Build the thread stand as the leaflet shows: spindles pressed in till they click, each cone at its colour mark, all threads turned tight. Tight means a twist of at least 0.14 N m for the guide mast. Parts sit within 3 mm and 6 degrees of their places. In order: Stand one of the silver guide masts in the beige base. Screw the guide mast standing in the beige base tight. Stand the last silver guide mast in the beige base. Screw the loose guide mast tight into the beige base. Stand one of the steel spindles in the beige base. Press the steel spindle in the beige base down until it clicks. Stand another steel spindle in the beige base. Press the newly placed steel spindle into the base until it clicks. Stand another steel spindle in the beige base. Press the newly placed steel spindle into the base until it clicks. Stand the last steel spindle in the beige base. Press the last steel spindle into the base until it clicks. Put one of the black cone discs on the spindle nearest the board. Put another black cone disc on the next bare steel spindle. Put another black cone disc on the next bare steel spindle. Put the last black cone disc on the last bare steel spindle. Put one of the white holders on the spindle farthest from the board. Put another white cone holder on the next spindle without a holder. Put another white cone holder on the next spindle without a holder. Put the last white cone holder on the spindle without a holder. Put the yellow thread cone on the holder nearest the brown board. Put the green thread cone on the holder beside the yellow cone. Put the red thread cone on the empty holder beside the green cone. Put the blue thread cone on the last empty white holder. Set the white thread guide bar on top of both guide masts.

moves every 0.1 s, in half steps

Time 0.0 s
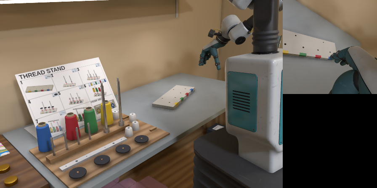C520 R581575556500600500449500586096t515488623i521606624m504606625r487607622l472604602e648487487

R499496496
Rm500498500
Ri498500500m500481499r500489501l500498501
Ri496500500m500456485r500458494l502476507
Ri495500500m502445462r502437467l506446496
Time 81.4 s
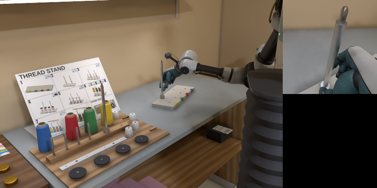C520 R524608578455588489477500597023t515520624i515573625m506543574r490540566l478539559e622579519

R501528497
R501544497
R499546498
R499540498
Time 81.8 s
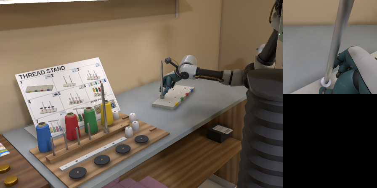C520 R525615578455588489477500597023t515520624i515573625m506543574r490540566l478539559e621580517

R501528497
R501510497
R501502497
hold
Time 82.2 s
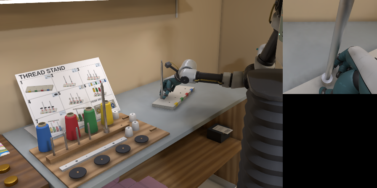C520 R525620578455588489477500597023t515520624i515573625m506543574r490540566l478539559e621580516

Rt500505500i500495500
hold
Rt500505500i500495500
Rt500504500i500495500
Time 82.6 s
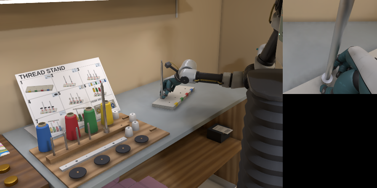C520 R524620578455588489477500597015t515525624i516568625m506543574r490540566l478539559e621580516

Rt500504500i500495500
Rt500504500i500495500
Rt500504500i500495500
Rt500506498i500493498
Rt502522492i503478491m500500498r500501498l501501498
Rt504536484i507465482m500500497r500500497
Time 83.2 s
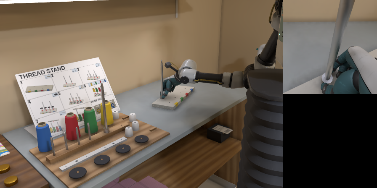C520 R524620578455588489477500597008t515530624i515563625m506543573r490541565l479539558e621580516

Rt505540480i508462479m500500497r500500497l501500497
Rt505540480i508462479m500500497r500500497l501500498
Rm500500497r500500497l501500498
Ri508461478m500500497r500500497l500500498
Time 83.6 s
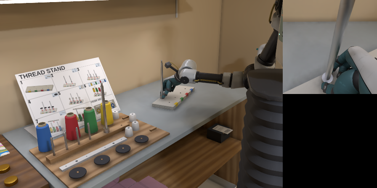C520 R524620578455588489477500597007t515531624i515563625m506544569r490540562l479539556e621580516

Rm500500497r500500497l500500498
hold
R502496499500504500500m500500497r500501497l500501498
R501496497500514500500
R501496497500522500500m500500497l500501498
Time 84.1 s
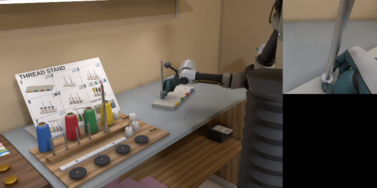C520 R524620578454588491482501598007t514531624i516563625m506544565r490541557l479540552e620581515

R500496496502528499500
R500496496502528499500m500501498r500501499l500501499
R501496497500528500500
R501496497501522502500
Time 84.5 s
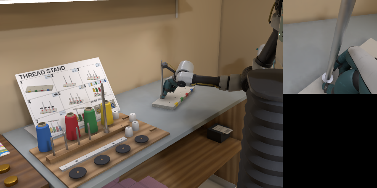C520 R524620578453588499500501600008t513531624i516563625m506545563r490542557l478541551e616582511

R503496497500516500500t508539480r499501499
R503496497502512499500
R502496499502510499500
R502496499502510499500
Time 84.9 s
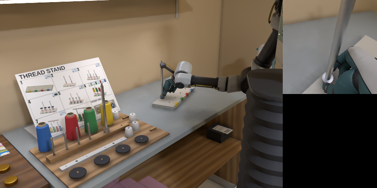C520 R524620578453588503508500600008t512531623i516563625m506545563r489542556l478542551e614582509

R504496499502510499500
R502496499502510499500t510539480r500501500
R502496499500510500500
R502496499500510500500
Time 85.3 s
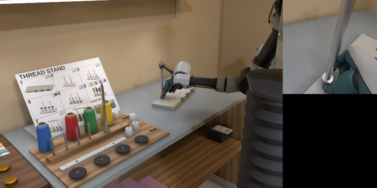C520 R524620578454588506514501599008t513531623i516563625m506545563r490543556l478542551e613582508

R502496499502510499500
R503496497502510499500
R503496497502510499500
R501496497500498500500
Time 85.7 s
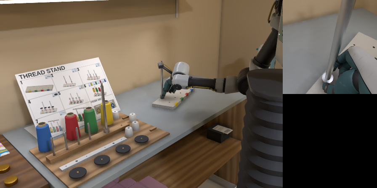C520 R524620578454588509519500598008t512531623i516563625m506545563r490543556l478542551e611582507

Rt511539480
R502496499
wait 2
Rt507527489i504473488
R502496499502498499500t502507498i501493498
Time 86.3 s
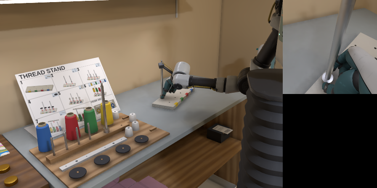C520 R524620578454588507516501599008t513531623i516563625m506545563r490543556l478542551e612582508

R502496499503486501500t500499500i500502500
R503496501501472502500t500497500i500504500
R503496503500464500500t500493500i500506500m500500501r500499501l500500501
R501496504500462500500t501490500i499508500m500499505r500498503
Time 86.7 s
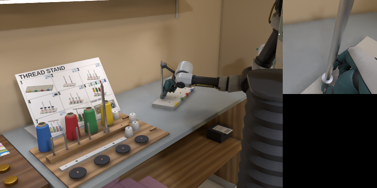C520 R525620578453588500501500600014t513527624i516568625m506545563r490543556l478542551e616582511

R501496502500460500500t502493500i499505500m500499506r500499503l501498505
R500496500500462500500t501497501m500500506r500499506l501499503
R499496498500474500500t501500501m500500506l501497504
Rm500500505r500500504l501498503
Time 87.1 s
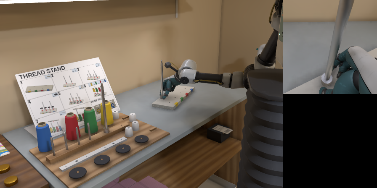C520 R525620578455588489477500597023t515520624i515573625m506544570r490541562l479540556e621580516

Rr500500502
Rt500506500i500495500m500500502r500499503l500501503
Rl500501502
R502496499t500506500i500495500
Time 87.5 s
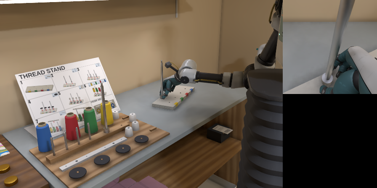C520 R524620578454588489477500597017t515525625i515569625m506544574r490540566l479539559e621580516

Rt500505500i500495500
Rt500505500i500495500
Rt500500499i500495500
hold
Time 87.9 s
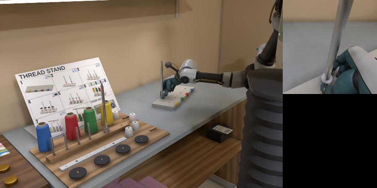C520 R525620578454588489477500597011t515528625i515565626m507544574r490540566l479539560e621580516

Rt501517495i502485495m500500499r500501499l500500499
Rt503533488i505471487m500500497r500500497l501500497
Rt505543480i508461478
Rm500500497r500500497l501501497
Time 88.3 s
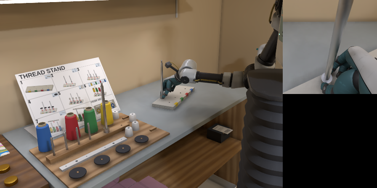C520 R525620578455588489477500597008t516530624i516562625m507544572r490540564l479539557e621580516

Rt505541479m500500497r500500497l501500497
Rm500500497r500500497l500500498
Rm500500497r500500497l500500498
hold
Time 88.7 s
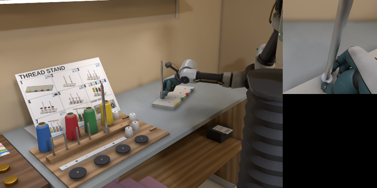C520 R525620578454588489477500597008t516531624i515563625m507544568r490540560l479540554e621580516

Ri508461478m500500497r500501497l500501498
R499496498500506500500
R499498498500514500500m500500497r500501498l500501498
R499498496500522500500
R500498496500526500500
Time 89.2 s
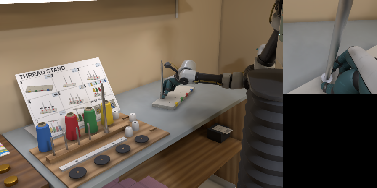C520 R525620578454588491482500598008t515531624i516563625m507544565r490541557l478541552e619581514

R500498496500528500500m500501498r500501499l500501499
R501498497502528499500
R501498497502526499500
R501498497502528499500t509539480r499502499
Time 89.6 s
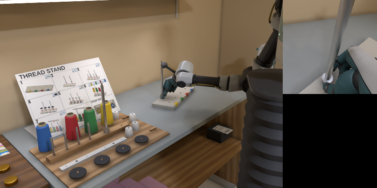C520 R524619578453588501502500600007t511532623i516563625m507545562r490542556l478542551e616582510

R501498497500524500500
R502498499502518499500
R502498499502512499500t513538481i508460477
R504498499502510499500
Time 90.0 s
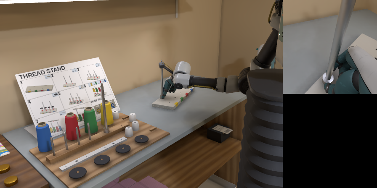C520 R524619578453588506515501599006t509533623i516563626m507545562r490543556l478542551e612582508

R501496497500500500500
hold
Rt515538481
hold
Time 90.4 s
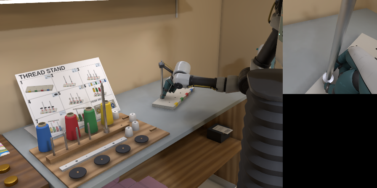C520 R524619578453588506514501599006t509533623i516564626m507545562r490543556l478542551e612582508

hold
Rt515537482i507462479
Rt508518494i503480493
R502494499t500499500i499500500
R501478497t499498500i499502500
R501458497t500496500i499504500
R499430498t502489500i500510499m500499503r500498502l500499502
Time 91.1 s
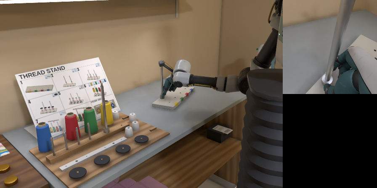C520 R524616578453588506515501599011t509530623i515567626m507545562r490543556l478542551e612582508

R499414498t504489501i500508500m500499506r500499504l500499503
R499404498502500499500t504493501i500504500m499500507r500498507l501498506
R501402497t504498501m499500506l501499503
R499402498m500500506r500500504
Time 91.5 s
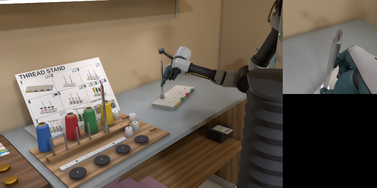C520 R524599578453588507515500599024t513520624i515574626m506544570r490541562l478540556e611580511

R499402498m500500502r500500502l500500502
R499402498m500500502r500500502l500500503
R501402497m500500502l500500502
R501404497m500500502r500500502l501500502
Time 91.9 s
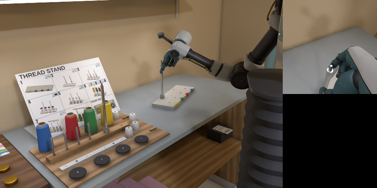C520 R524581578453588507515500599024t515520624i515574626m506544573r490541565l478540558e606577516

R501410497t500505500i499494500m500500501r500499501l501499502
R501426497500498500500t501511498i501489498m500500499r500499500l501500500
R498446494500496500500t500504500i500496500m500499500r500499500l500500501
R491464488499486498500t501512498i502487497m500500499r500500499l500500499
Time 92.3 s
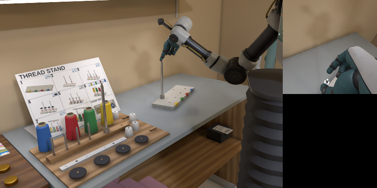C520 R524566578453588506513500599012t515528624i516566625m506543574r490540566l479539559e600573519

R483472479500474496500t499497500i499501500m500500501r500500501l500500501
R468478461501460491500t500497501i499504501
R454480443501450491500i499507501
R441480426501444491500
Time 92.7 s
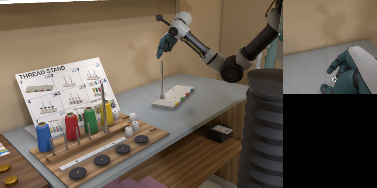C520 R518562571457590496490500599014t515526624i515567625m506543574r490540566l478539560e596571519

R437484415503440490500
R433486410504440488500
R433488410506440489500
R433488410506440489500
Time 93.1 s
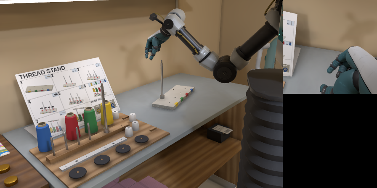C520 R506560554469594483451500587015t515525625i515568625m506543575r490540567l478539560e585568510

R435490409506440489500
R433490406509438490500
R433490406512440491500
R433490406512440493500
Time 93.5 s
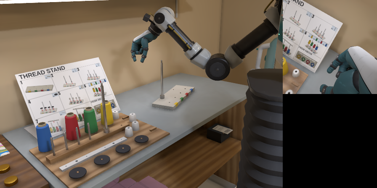C520 R493559536484597479420500560015t515525625i515568625m506543575r490540567l478539560e574562500

R433490406512440493500
R433492406513440495500
R435492405514440497500
R434492403514440499500
